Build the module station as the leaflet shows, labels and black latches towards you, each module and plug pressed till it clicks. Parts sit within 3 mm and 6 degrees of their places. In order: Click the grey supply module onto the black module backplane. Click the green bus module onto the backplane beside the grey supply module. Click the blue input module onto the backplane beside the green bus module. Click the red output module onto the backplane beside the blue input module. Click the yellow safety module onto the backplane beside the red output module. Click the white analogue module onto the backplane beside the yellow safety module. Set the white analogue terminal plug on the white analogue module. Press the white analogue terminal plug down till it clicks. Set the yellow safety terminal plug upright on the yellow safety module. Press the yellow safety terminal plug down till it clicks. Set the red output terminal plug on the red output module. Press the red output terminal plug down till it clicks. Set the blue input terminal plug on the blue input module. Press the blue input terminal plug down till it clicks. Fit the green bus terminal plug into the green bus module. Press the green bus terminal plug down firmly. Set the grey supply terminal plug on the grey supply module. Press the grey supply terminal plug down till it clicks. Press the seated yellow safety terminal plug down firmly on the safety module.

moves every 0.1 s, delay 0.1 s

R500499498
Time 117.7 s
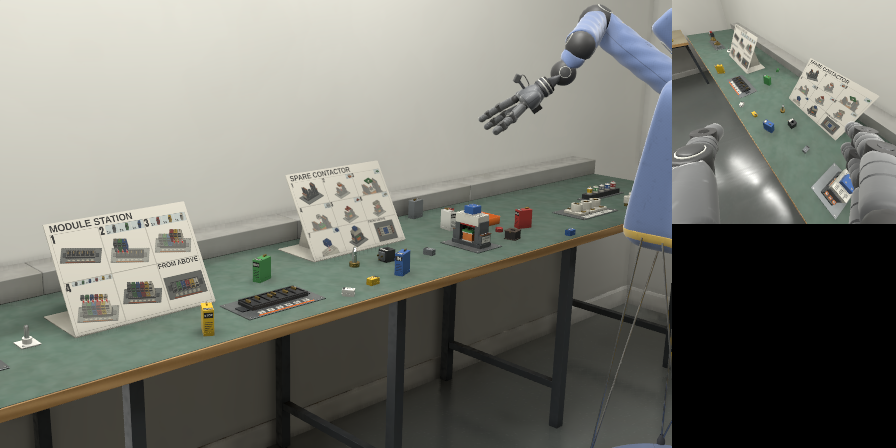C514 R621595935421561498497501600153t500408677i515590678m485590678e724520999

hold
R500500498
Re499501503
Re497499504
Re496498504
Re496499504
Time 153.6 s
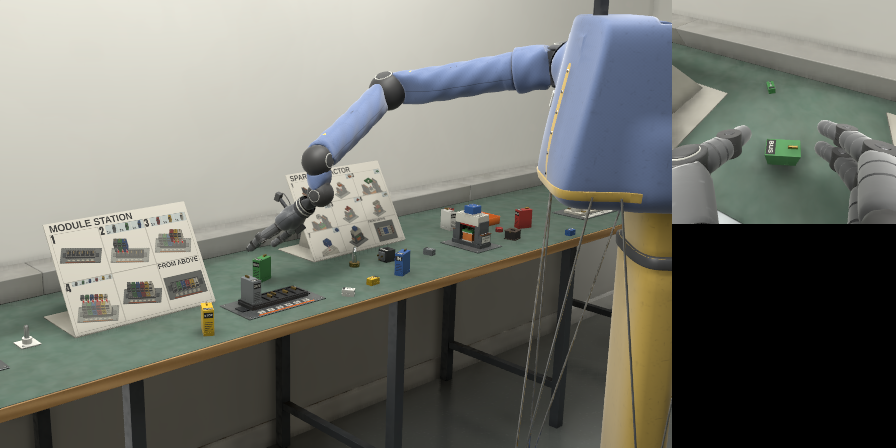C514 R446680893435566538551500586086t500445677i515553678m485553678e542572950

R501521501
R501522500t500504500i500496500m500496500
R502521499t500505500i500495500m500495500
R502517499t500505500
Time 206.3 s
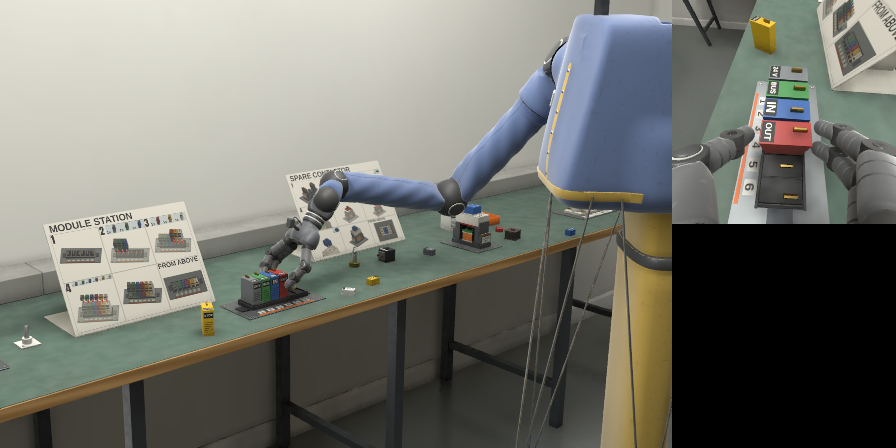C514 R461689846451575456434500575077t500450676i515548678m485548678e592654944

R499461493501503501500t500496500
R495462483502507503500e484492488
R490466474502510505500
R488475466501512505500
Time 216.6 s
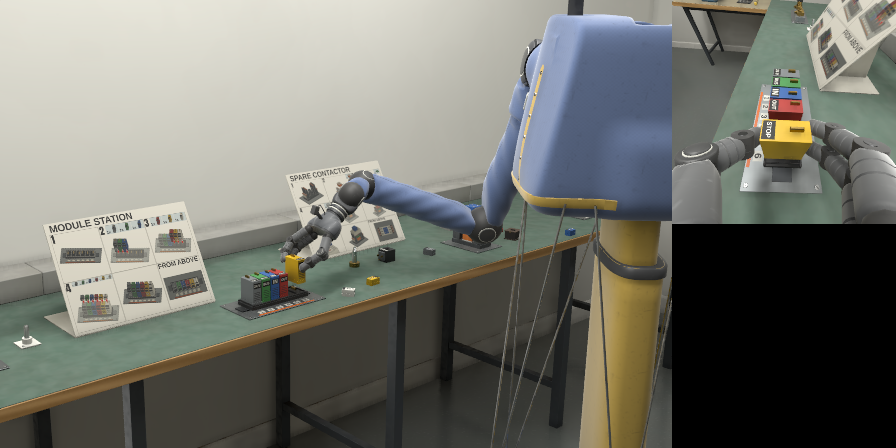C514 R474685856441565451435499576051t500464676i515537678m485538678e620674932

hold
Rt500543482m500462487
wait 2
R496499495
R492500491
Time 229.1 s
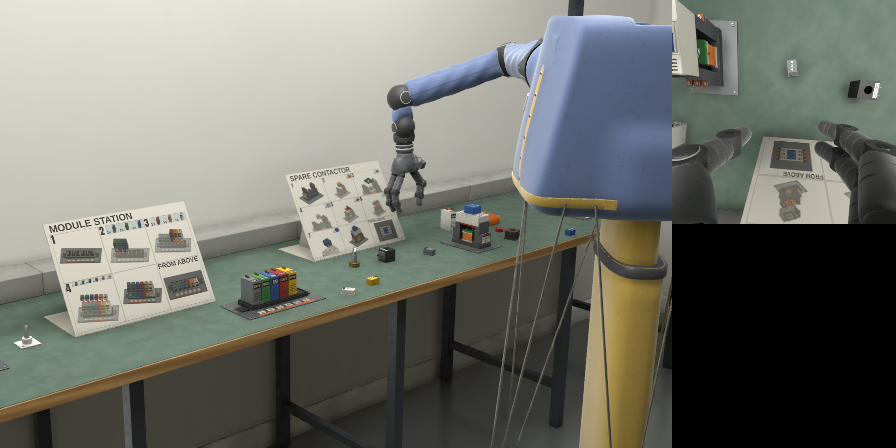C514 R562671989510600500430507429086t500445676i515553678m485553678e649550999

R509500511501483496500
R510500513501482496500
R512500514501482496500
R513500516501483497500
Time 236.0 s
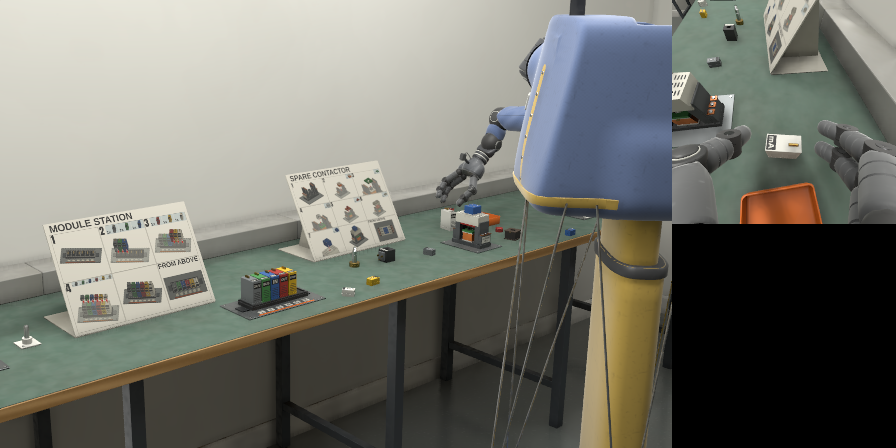C514 R607680999442573465448500586086t500445676i515553678m485553678e721596993

hold
hold
hold
R498506499
R497514499
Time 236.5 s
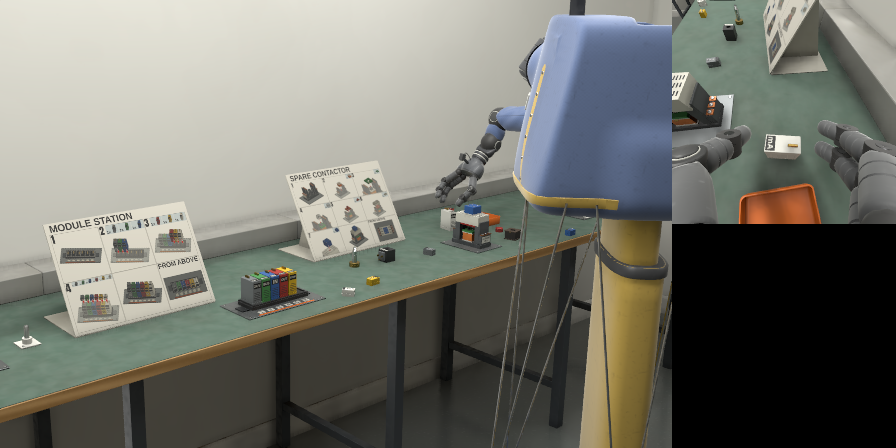C514 R606682999442573465448500586086t500445676i515553678m485553678e720596994

R497519498
R498521498t500505500i500495500m500495500
R499519499
R500516499t500505500i500495500m500495500
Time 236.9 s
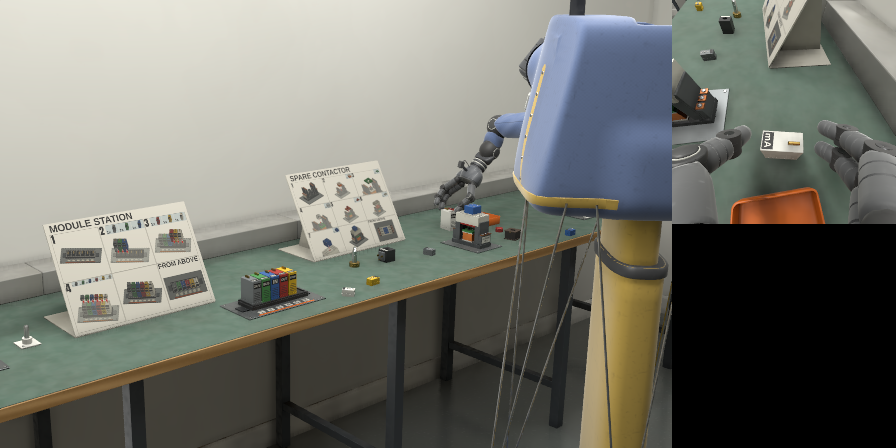C514 R605690999442573464448500585082t500447676i515551678m485551678e717599994

R500513498t500505500i500495500m500495500
R500509498t500505500i500495500m500495500
R500504498t500505500i500495500m500495500
Rt500505500i500495500m500495500
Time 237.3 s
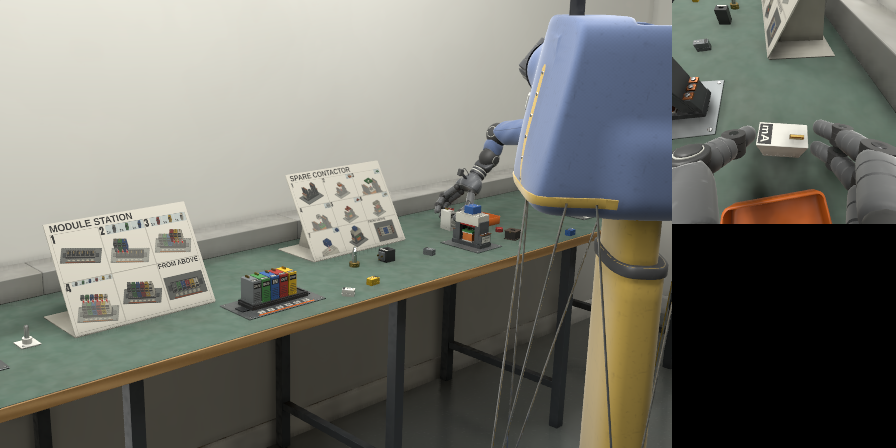C514 R605696999442573464448500586069t500454676i515545678m485545678e716601994

Rt500505500i500495500m500495500
Rt500505500i500495500m500495500
Rt500505500i500495500m500495500
Rt500505500i500495500m500495500
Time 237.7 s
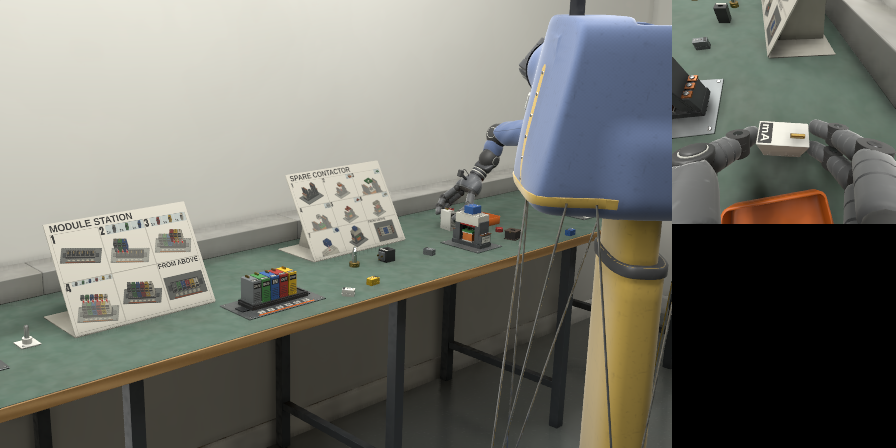C514 R605696999442573465448500586058t500460677i515539678m485539678e716601994

Rt500505500i500495500m500495500
R500497499t500509498i500494499m500494499
R500490499t500526492i500481495m500480495
R499481499t500542483i500468490m500468490
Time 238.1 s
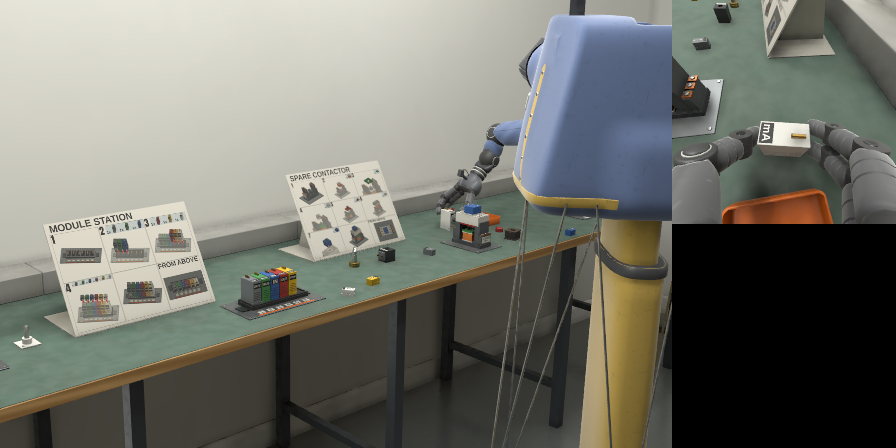C514 R605694999442573465448500586053t500462676i515537678m485537678e717601994

R499470498t500544480i500465488m500465488
R500463499t500545480i500464488m500463488
R500463499t500544481
R500468498i500463488
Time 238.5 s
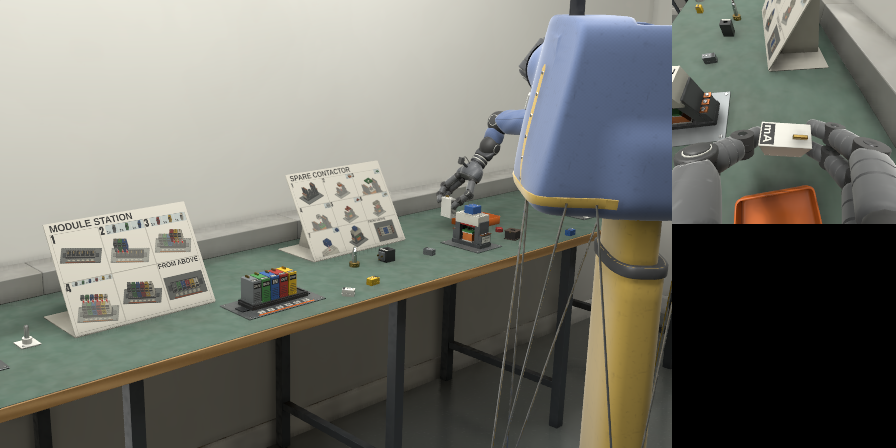C514 R605680999442573465448500586051t500464676i515537677m485537678e720596993

R500481499
R499493499
hold
R499499499500500501500
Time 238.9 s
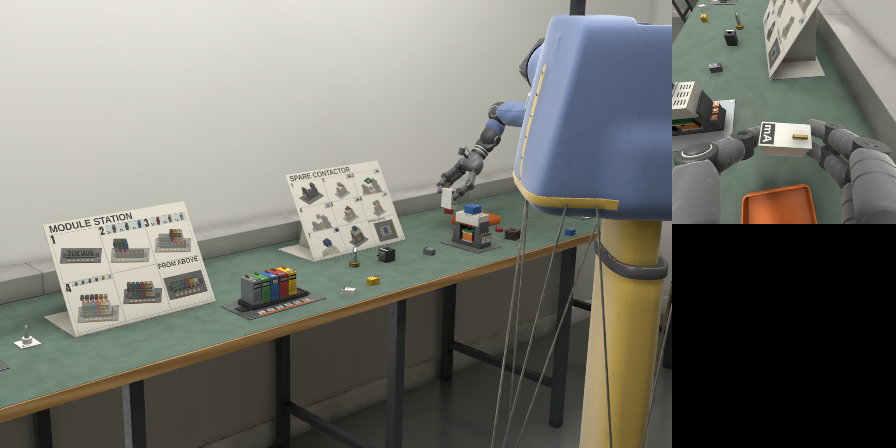C514 R605676999442573465448500586051t500464676i515537677m485537678e721595994

hold
R499497497501500500500
R495490494505501498500e503495501
R490482491510502496500
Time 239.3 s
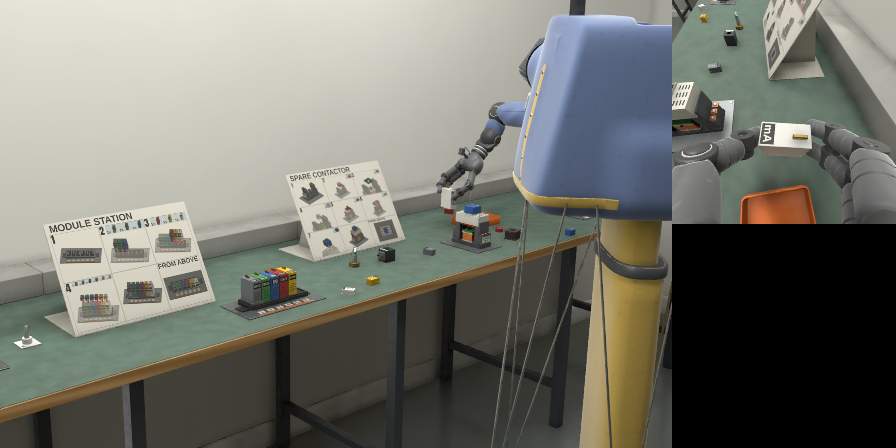C514 R604673999443576469449497586051t500464676i515537677m485537678e723595992

R486481488514503495500
R483484485516503495500
R480487484518503495500e508509490
R479490483518503495500e501522489
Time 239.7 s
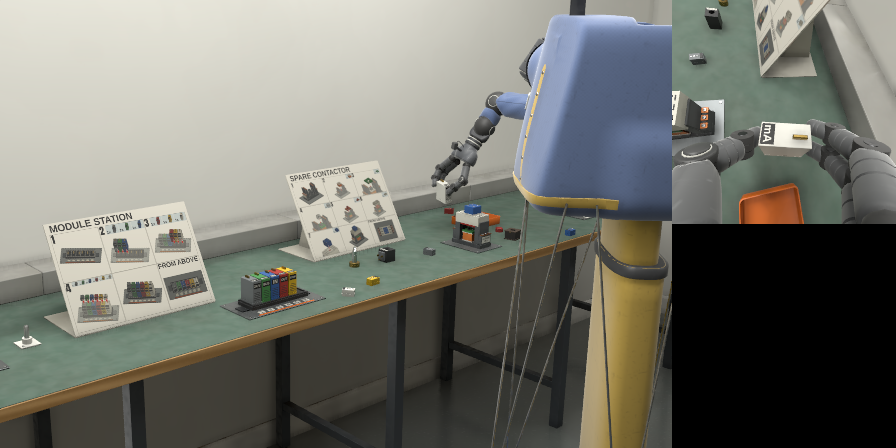C514 R596667999448585492452479585051t500464676i515537677m485537678e729596988

R476490482518504496500e497520492
R474490479518504496500e497510497
R469489473518503497500e494504502
R465489469518502498500e489503507
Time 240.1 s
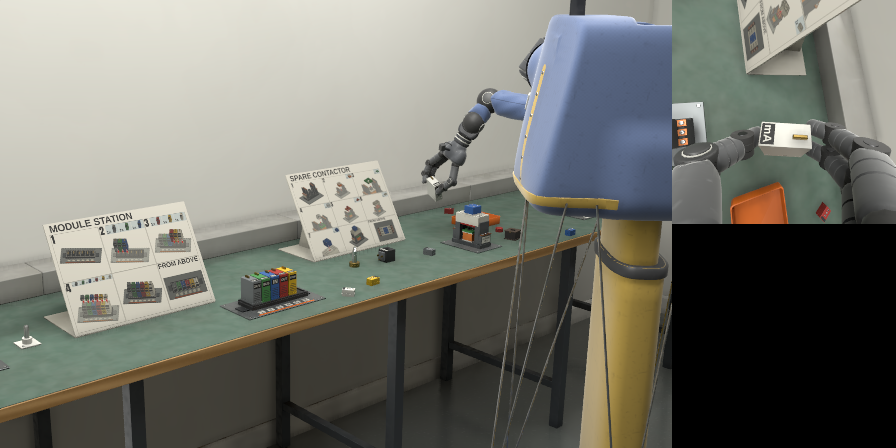C514 R586664999453587516454461580051t500464676i515537677m485537678e727602986

R461490465515501500500e483502511
R459492463512500501500e479503513
R459492462509499503500e476503513
R460493462506498504500
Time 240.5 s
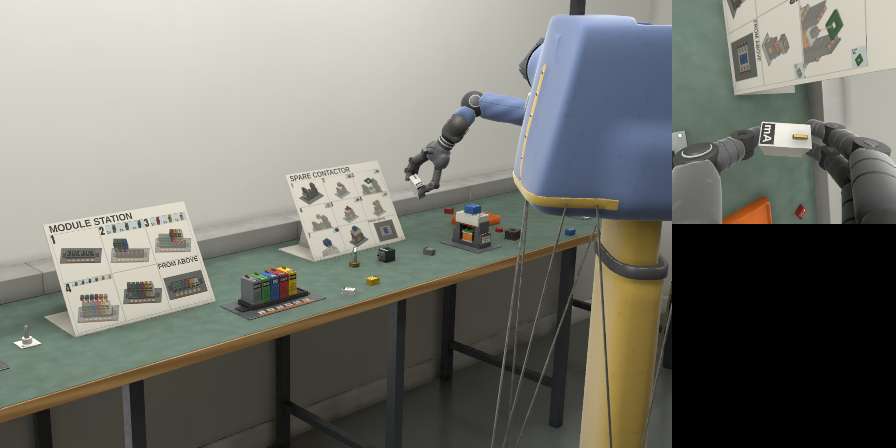C514 R568661999452582533456446571051t500464676i515537677m485537678e718602992

R461493461503497504500
R462494460501497504500
R463494459499497505500e473502513
R464494458498496505500e474501512
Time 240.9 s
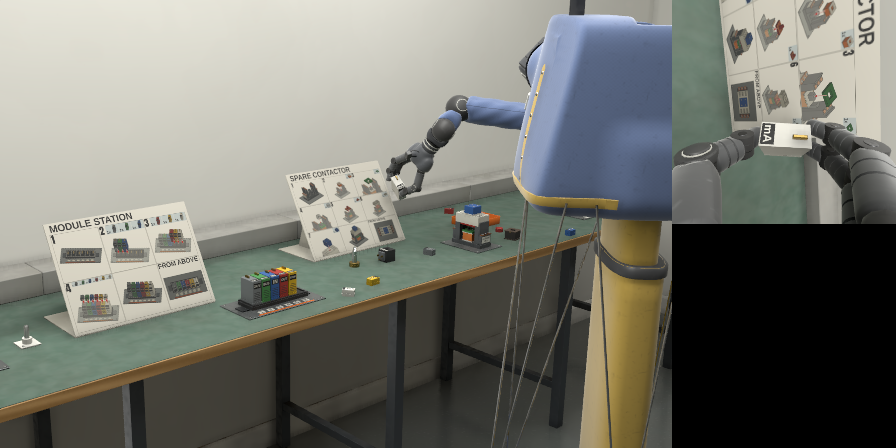C514 R551659999446577533457441568051t500464676i515537677m485537678e705602999

R464495458498496505500e473502512
R465496457497496505500e472502511
R466496456496495505500e471502510
R467495456496495505500e471501509
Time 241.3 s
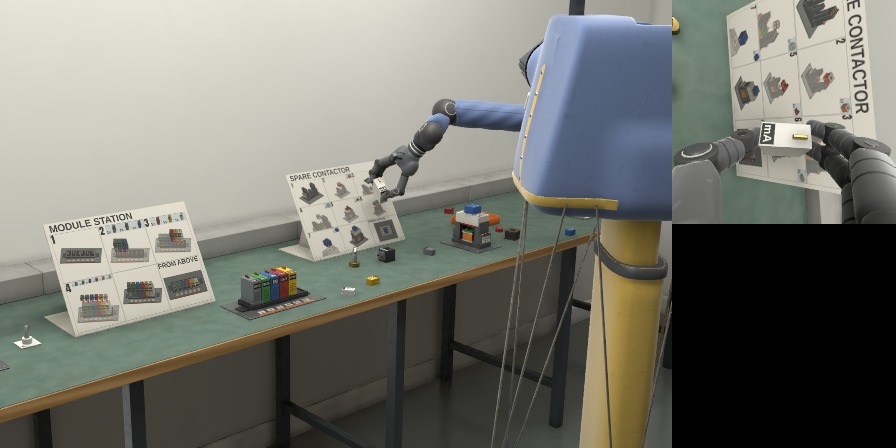C514 R535658986439575528457440567051t500464676i515537677m485537678e690600999

R468496455495496505500
R469496455495496504500
R473497458495496503500
R477497462495496503500
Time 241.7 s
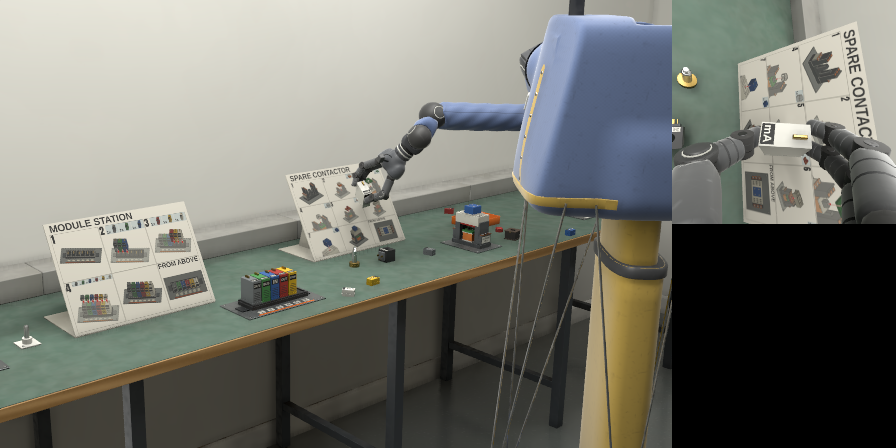C514 R520657966434572520457442569051t500464676i515537677m485537678e673599999

R479497464495496503500
R480498464496497503500
R480498464496497502500
R480498463495497502500
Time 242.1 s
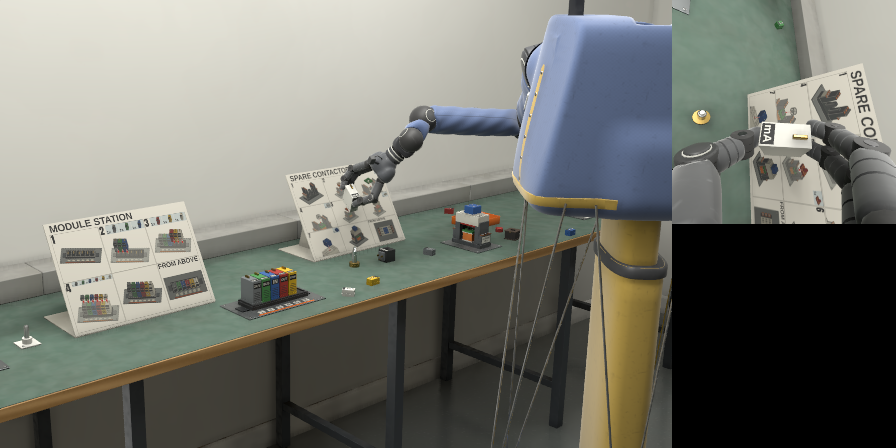C514 R512657953431571514457444570051t500464676i515537677m485537678e660606999

R479498461495497502500
R480499459495496501500
R479499455495496501500
R478499452494497501500
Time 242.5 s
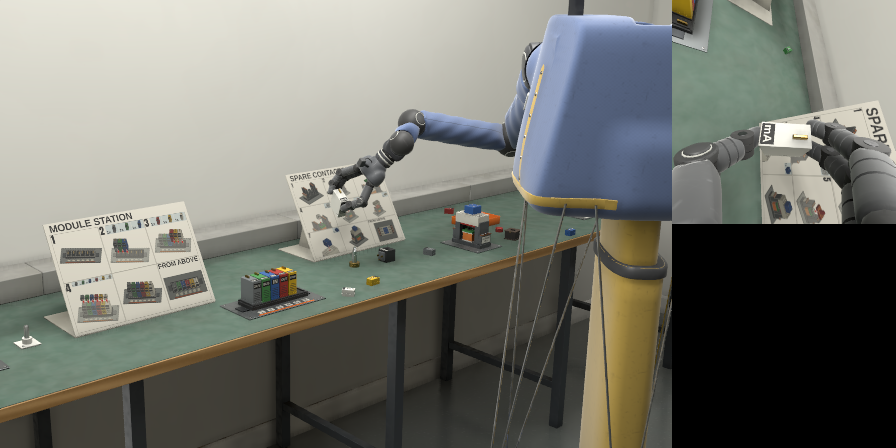C514 R502657935429570505454448572051t500464676i515537677m485537678e646621999

R478499450494497501500
R478499449494497500500
R480499449493497499500
R481499449492496499500
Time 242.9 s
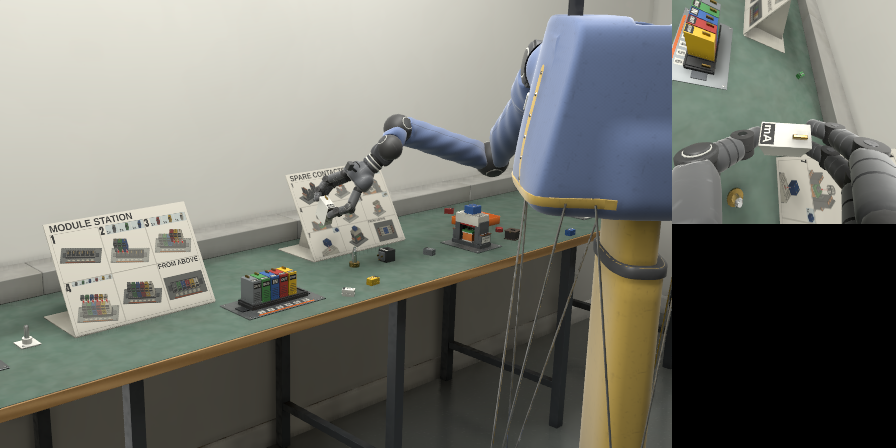C514 R491658910429570494451456575051t500464676i515537677m485537678e628635990

R482501448492496498500
R483501448492496497500
R483501448491496496500
R484502448490496495500e465507479
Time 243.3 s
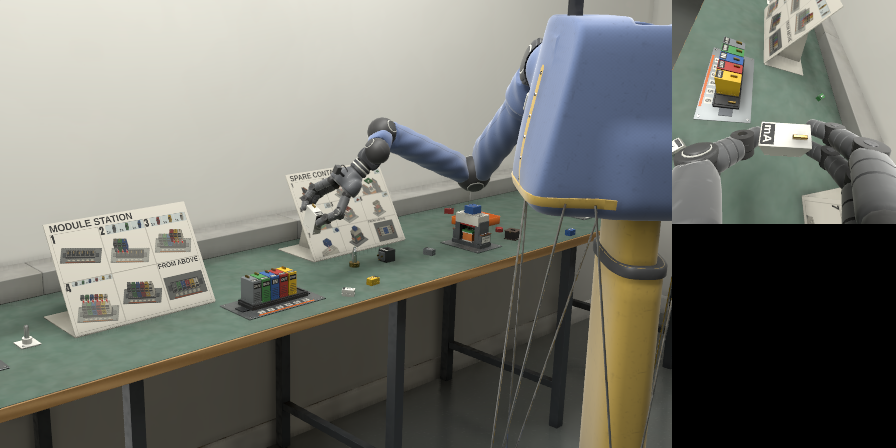C514 R483659890432572483445467577051t500464676i515537677m485537678e611644976

R486504448489495494500e466503481
R487505448488494492500
R487508449487494491500
R489513453487494491500
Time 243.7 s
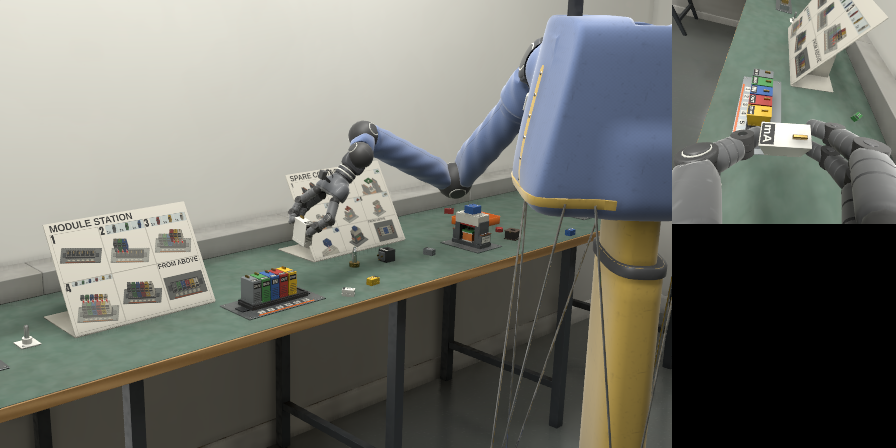C514 R477663867443574465437488577051t500464676i515537677m485537678e596647965

R494520468491496493500
R498527485496498496500
R500531495e519520485
R501532499e524521485
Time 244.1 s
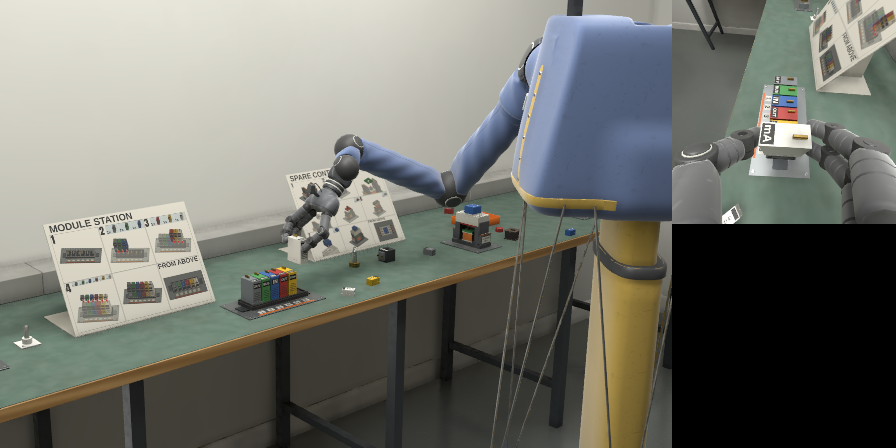C514 R475676858450575456433499574051t500464676i515537677m485537678e596654956

R501530500
R501526500
R502515499t500543482m500463487
hold
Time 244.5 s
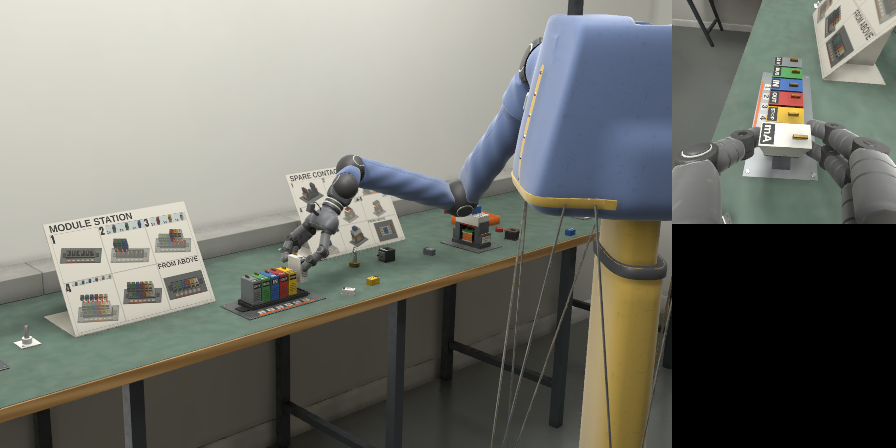C514 R475686858450575456433499575051t500464676i515537677m485537678e603658953

R501499500
hold
R501498499
hold
hold
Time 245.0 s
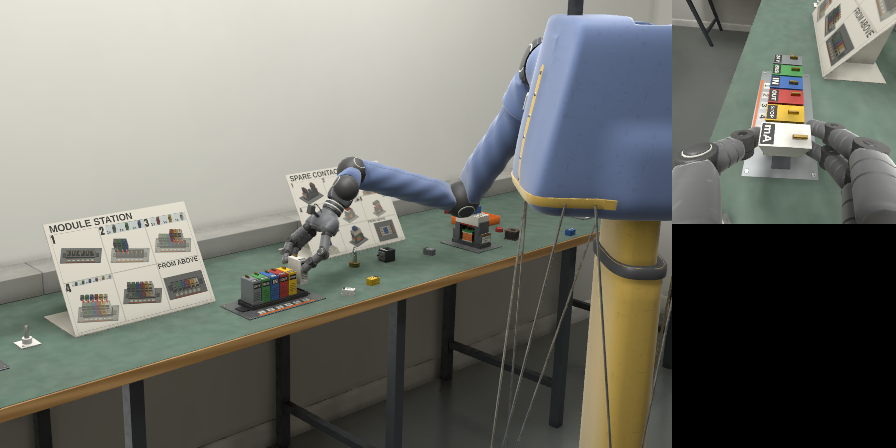C514 R475686858450574456433499575051t500464676i515537677m485537678e603659953

hold
hold
hold
R503498499
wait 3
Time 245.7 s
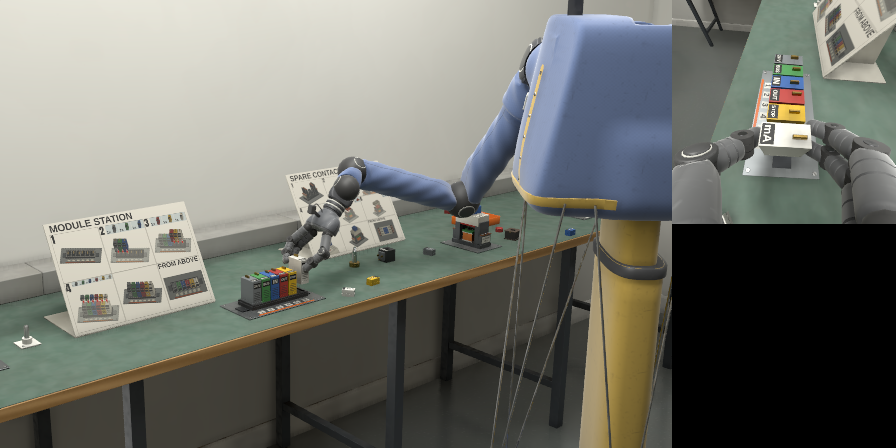C514 R475685858449574456433499575051t500464676i515537677m485537678e604659954

R497501495499500500500
R494504492
R496508494
R499510497
R501510499
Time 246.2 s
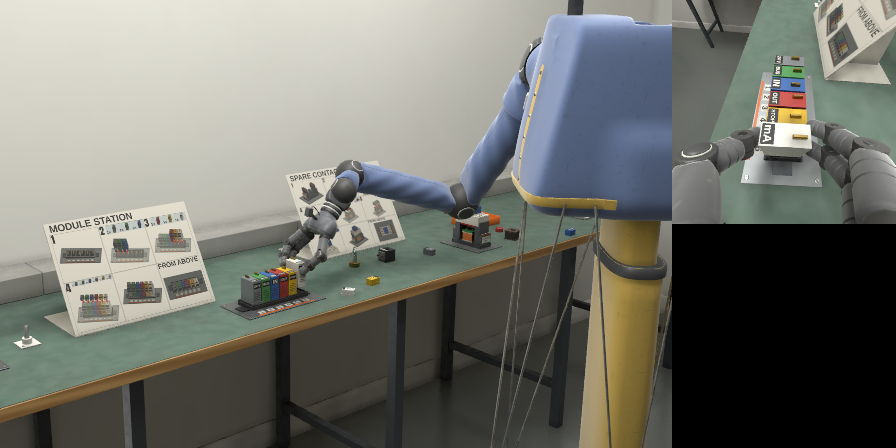C514 R473688856450574456434499575051t500464676i515537677m485537678e604660951

R502511498
R502511498
R502513498
R502514498
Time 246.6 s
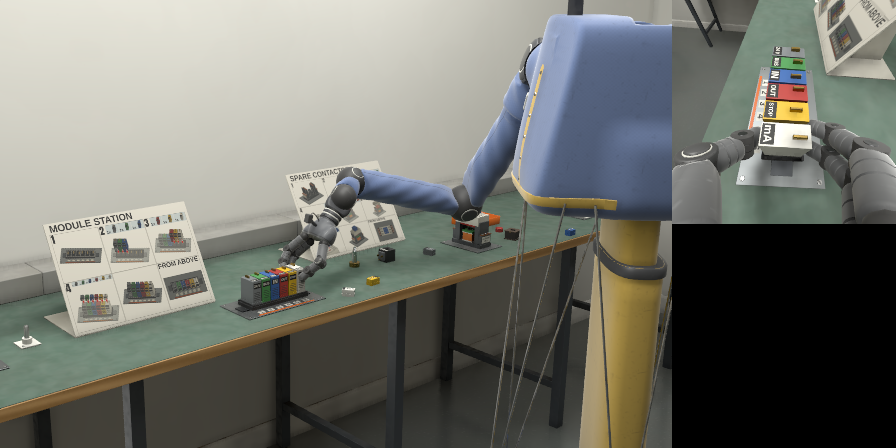C514 R473692856449573455434499575051t500464676i515537677m485537677e606661950

R502519498t500544480i500464488m500464488
R502520498
hold
hold
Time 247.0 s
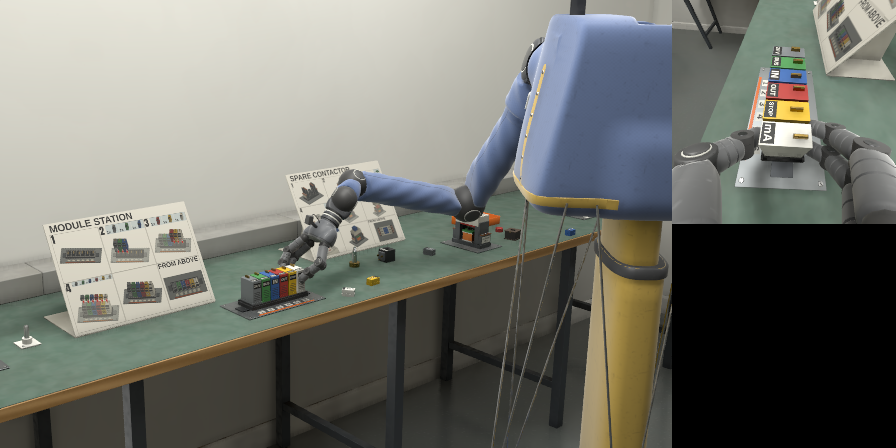C514 R473693856448573455434499575051t500465675i515537677m485537677e606662950

R502514498
R502509498
R502505498
R502502499t500534488i500472493m500472493
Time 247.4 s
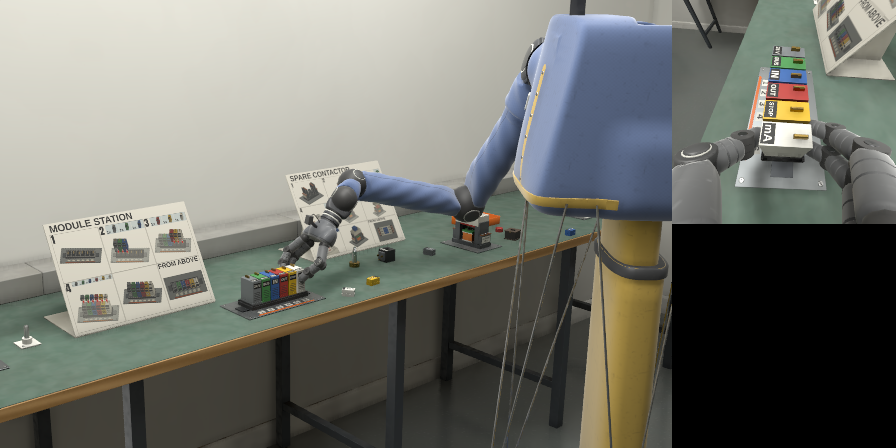C514 R473692856449574456434499575051t500464675i515537677m485537677e606662950

R503501499t500512497i500490498m500490498
Rt500499500i500501500m500501500
Rt500498500i500502500m500502500
Rt500497500i500503500m500503500
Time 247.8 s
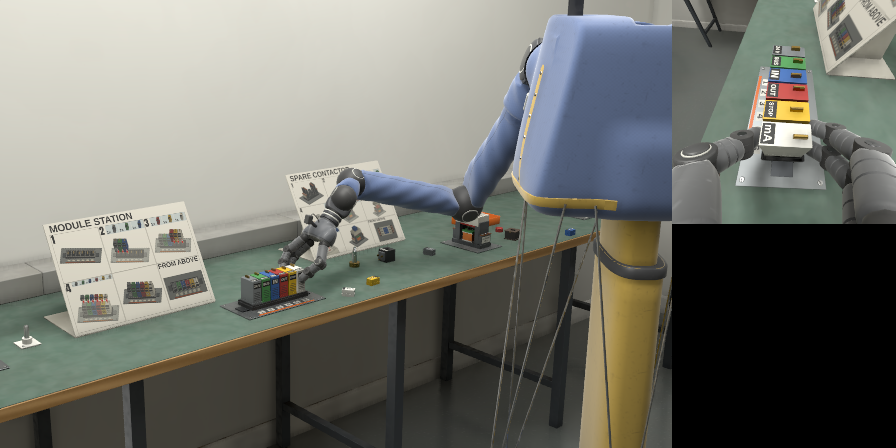C514 R473692856449574456434499575055t500462675i515539678m485539678e606661950

R502500498t500497500i500503500m500503500
Rt500489500i500509500m500509500
Rt500490501i500510500m500510500
Ri500506500m500506500
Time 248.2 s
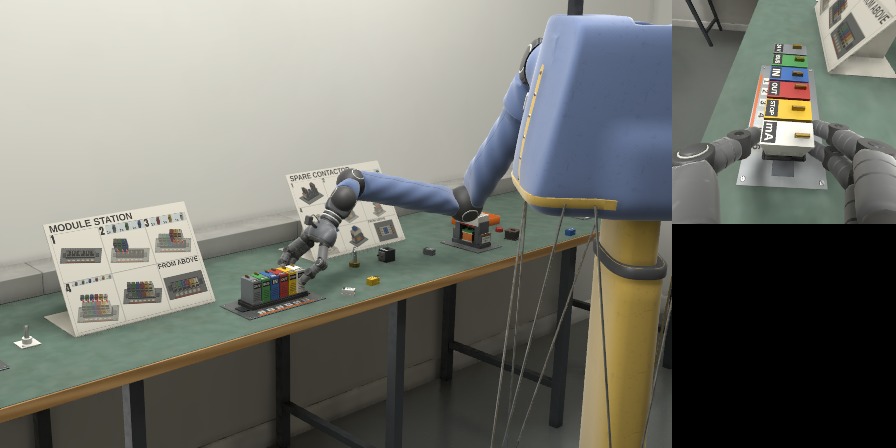C514 R473693856450574456434499575072t500453676i515547678m485547678e606661950

Ri500501500m500501500
hold
Rt500499500
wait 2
R501486499
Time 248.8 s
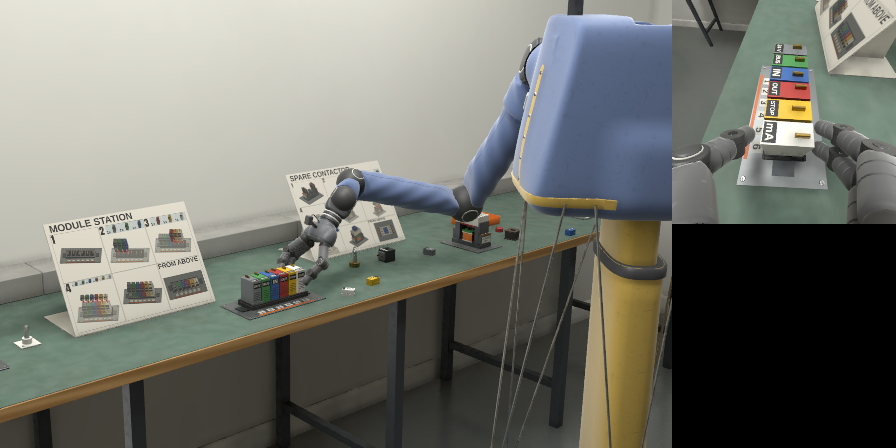C514 R473693856450574456433500575076t500450676i515549678m485549678e606661950

R501474500t500504500i500496500m500496500
R504471500503499501500t500505500i500495500m500495500
R507475499507497502500t500505500m500495500
R512482499511496503500t500505500i500495500m500495500
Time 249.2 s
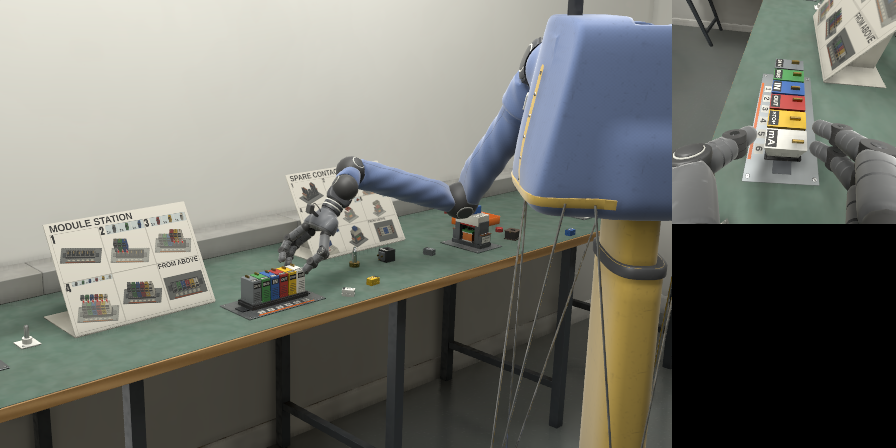C514 R475682856449575458432495573068t500454676i515545678m485545678e600658952

R516489499513494505500i500497500m500497500
R520495499514492505500t500518496i500486498m500486498
R521496500514491504500t500506499i500496500m500496500
R521498501514490504500t500497501i500500501m500501501
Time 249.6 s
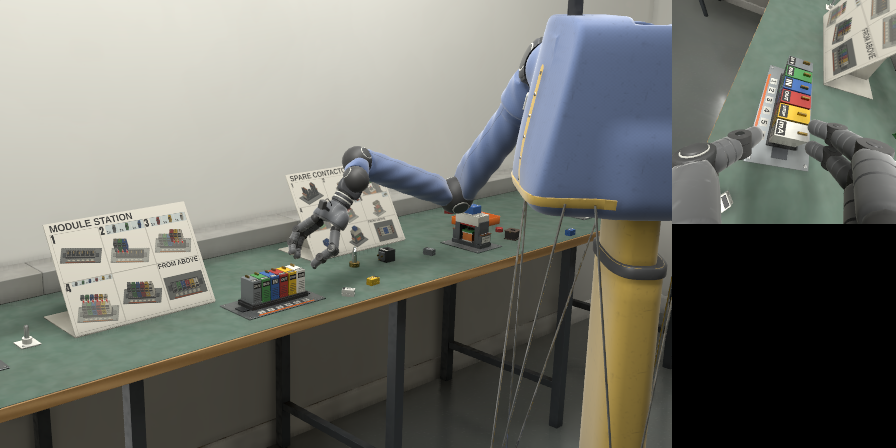C514 R482679857447579469426475562046t500467674i515536677m485535677e598655956

R522499500513489503500m500505501e494489513
R523500500512488502500e490481520
R524501501511487501500e487474526
R524502501509485499500e486470527
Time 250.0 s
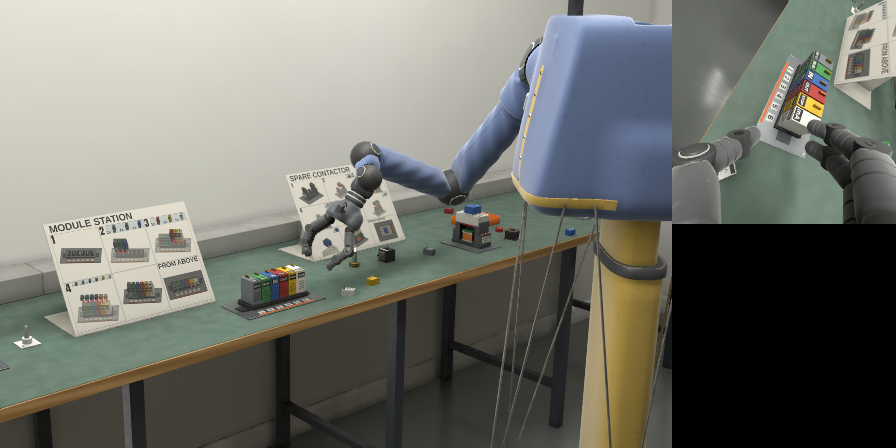C514 R494680857449582474417461539060t500458677i515540678m485540678e595647964

R524504502508484497500e486469526
R523505502506484495500e485468524
R522507501504485493500e485469522
R519508500502485491500e485470519
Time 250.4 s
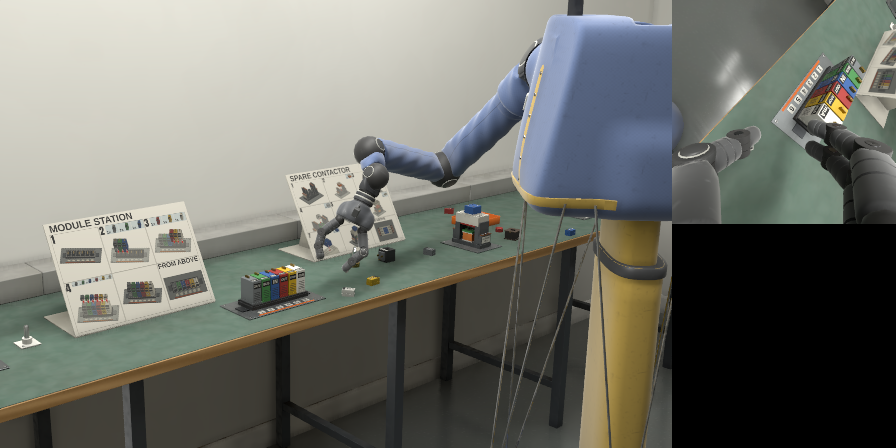C514 R504683858462588471408465516060t500458677i515540678m485540678e588634974

R517510501501485490500e486472516
R515512502499486489500e487473513
R514514500498487488500e488477511
R510517500498490490500e490481508
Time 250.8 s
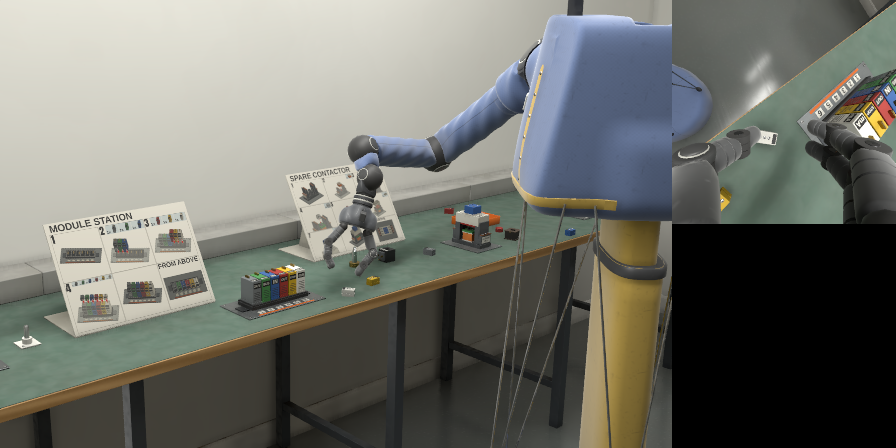C514 R510689859480592465402478498060t500458677i515540678m485540678e582623979

R507519500498493493500e493485506
R503511499499497496500e496491504
R501502499
hold
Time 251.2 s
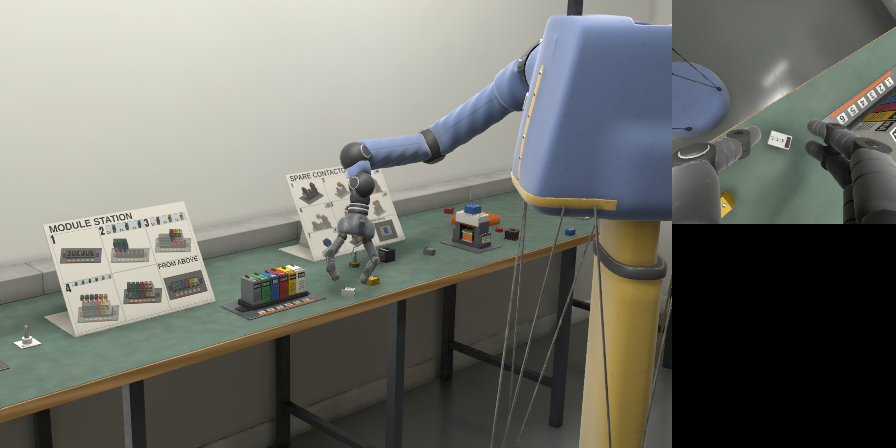C514 R511694859488592463401484493060t500458677i515540678m485540678e580619981

hold
R501499499
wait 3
R502506500
R502513500500499499500
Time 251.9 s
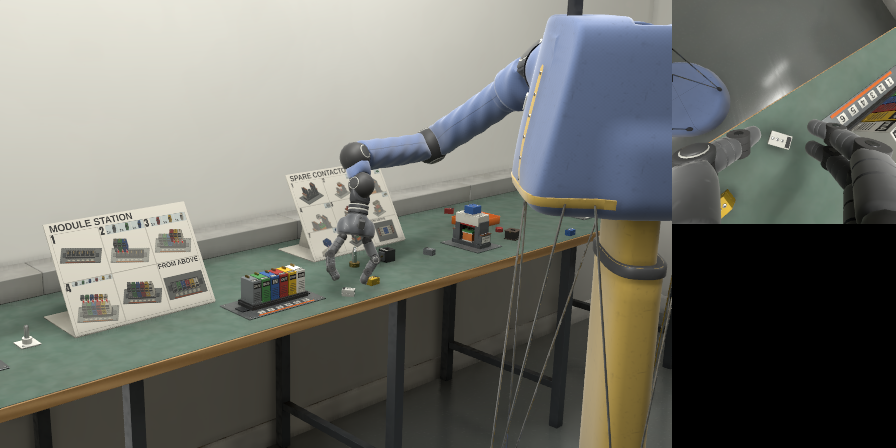C514 R511695859488592463401485493060t500458677i515540678m485540678e580620981

R502516500
R501516500t500505500i500495500m500496500
R501513499t500512500i500488500m500488500
R501509499t500512500i500488500
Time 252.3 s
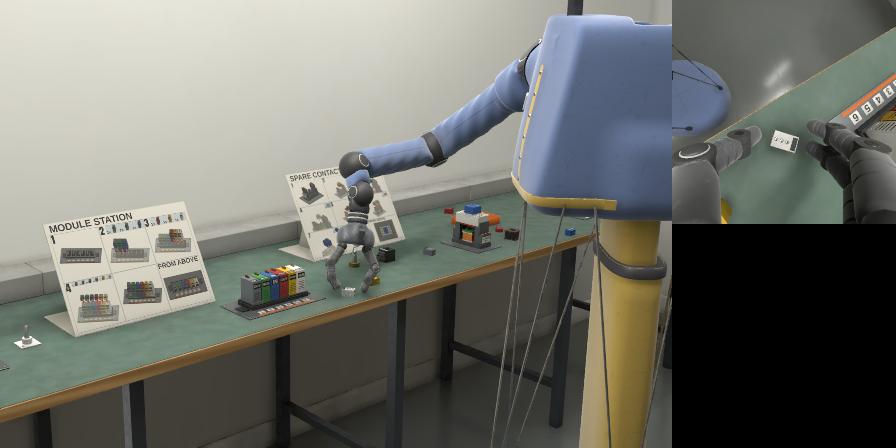C514 R512703860490592462401486492051t500462677i515536678m485536678e582622980

R501504499t500513500i500487500m500488500
Rt500505499i500496499m500497499
Rt500518494i500486495m500486496
Rt500532486i500475490m500475491
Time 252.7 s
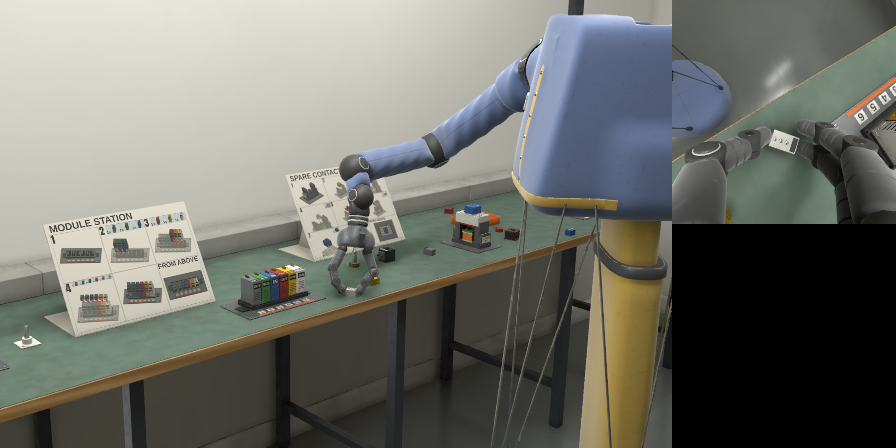C514 R512704860490592463401486492025t500476675i515520676m485527677e582623979

Rt500541478i500468486m500465486
Rt500536480i500477490m500464485
R500498498t500531484i500491497m500462485
R500494498t500525488i500502503m500466488
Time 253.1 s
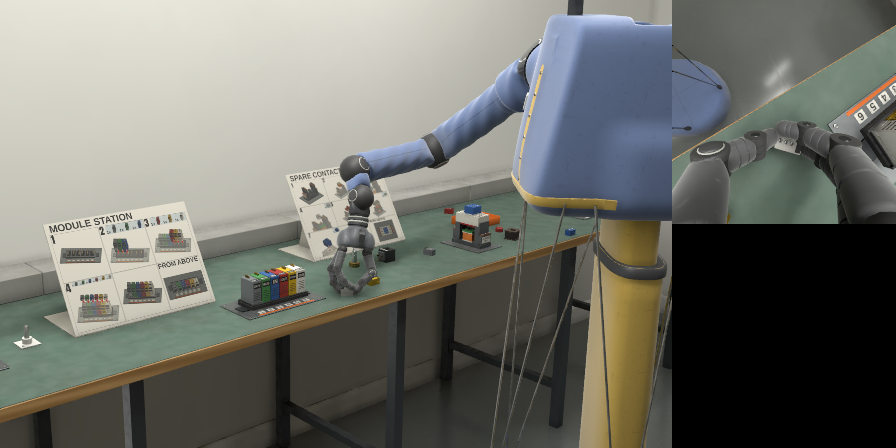C514 R512704860489592463401485492010t500482673i515498667m485531678e582623980

R500487498t500520491i500509506m500470490
R501477499t500515495i500512507m500474492
R501471500t500509497i500516508m500477493
R501472499t500504499i500514506m500482495
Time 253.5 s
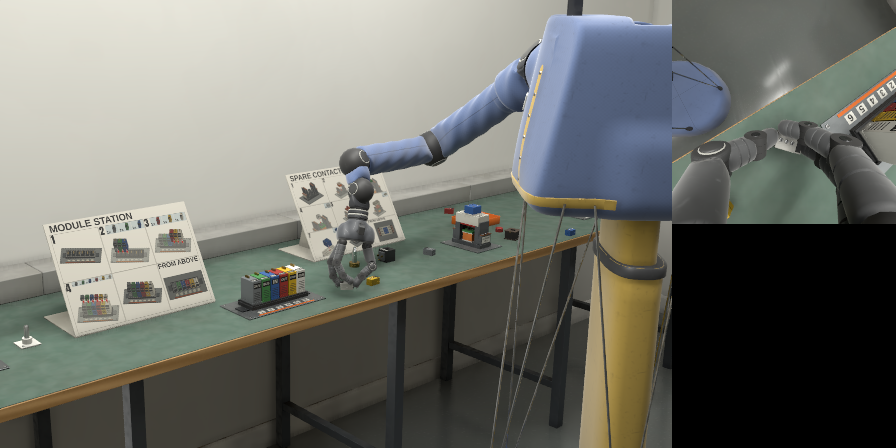C514 R512695860489592462401485492016t500481674i515507673m485531679e580620981

R501476499t500499500i500509503m500486496e490482506
R501485499t500498501i500507502m500488497e493484506
Rt500499500i500505501e498493504
Rt500504499i500502500m500489497
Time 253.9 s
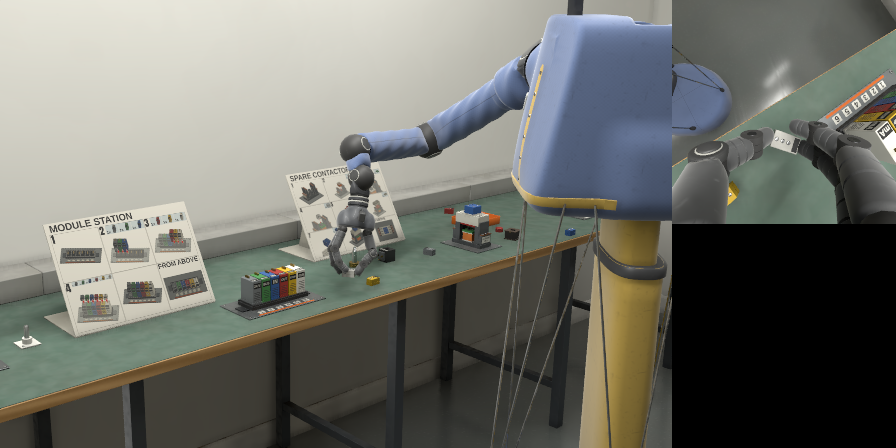C514 R512689860489592463401485492026t500474676i515518676m485526678e577615982

Rt500508498i500499500
R501497499501500501500t500510497i500497499m500489497
R500490498503498504500t500510497e495488505
R499482498505496508500e489478506
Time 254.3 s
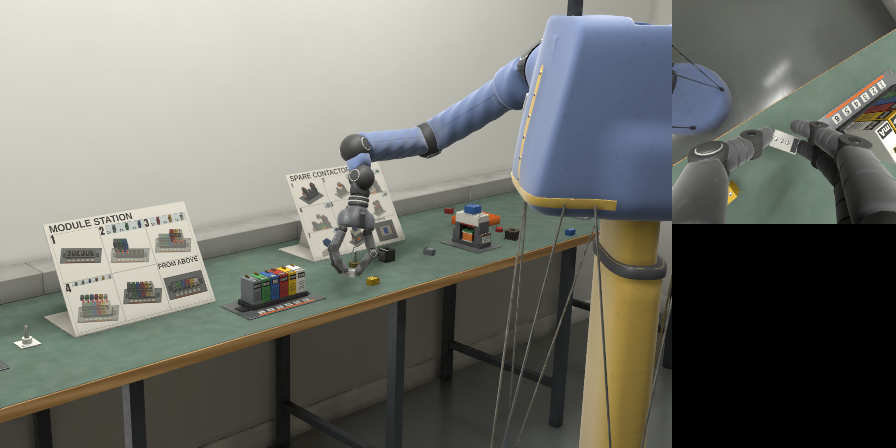C514 R511686860486593465402481490024t500475676i515516676m485527678e576613983

R498481498507495512500t500508498e490482504
R497486497509494514500t500507498i500500501e492492500
R496489497509493514500i500501501m500489497
R496490498509493514500t500506498m500490497
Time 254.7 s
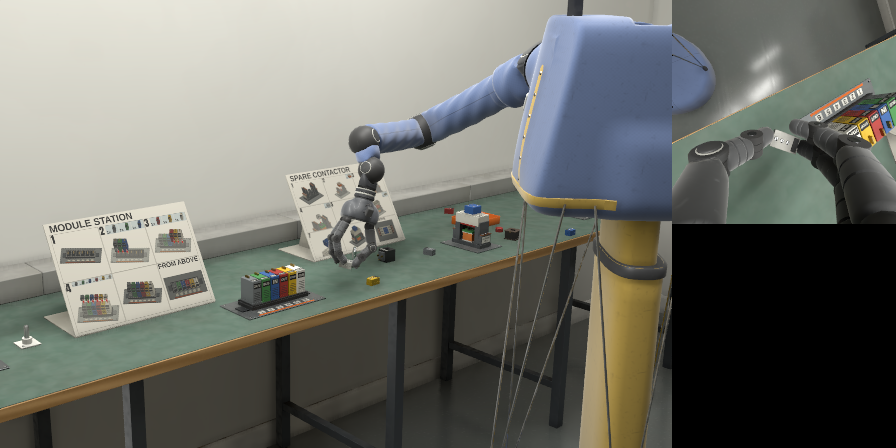C514 R509681859472592473408466479024t500475676i515516676m485527678e571608982

R496491498510492514500i500501500
R495492498510491513500t500505498i500502500m500491497
R495493498510491512500t500506498i500501500m500490497
R495493499510490512500t500505499i500501501m500491498
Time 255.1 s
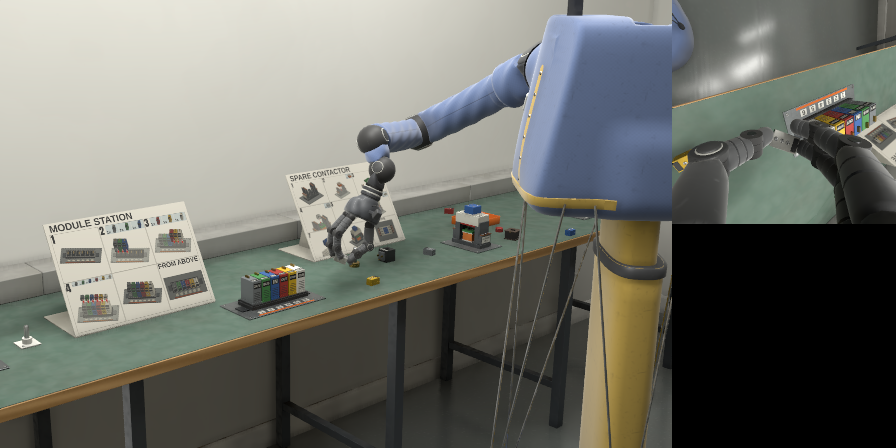C514 R506678859456588483422452459025t500475676i515518676m485526678e568608980

R494493498510489511500t500507498i500499500m500490497
R493493498510488510500t500508498m500489497
R492494498511488509500t500507498m500490497
R492494499511488508500t500508498m500489497
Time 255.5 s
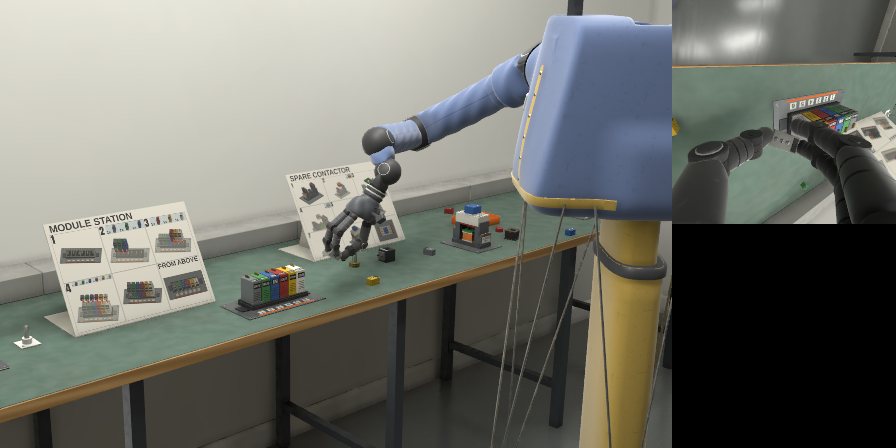C514 R502676859447584486437450441025t500475677i515517677m485527678e567608978

R492494499511487507500t500505498i500501500m500491497
R492494499511487506500t500506498m500490497
R492495498511487506500t500507498i500499500
R492495498511487505500t500509497i500498499m500488496e498493503
